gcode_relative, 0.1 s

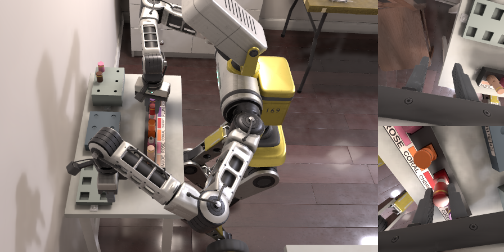R 323 -11 113, 0 0 -100, 97 -24 0, 23. L 421 378 207, 0 0 -100, 0 -100 0, 40. Base. Camera 301 938 1153, -8 -64 -76, -100 3 8

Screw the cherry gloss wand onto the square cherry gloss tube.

T1 G91 G1 X0.0 Y-0.3 Z-4.6 A0.0 B0.0 C0.0 S18.4
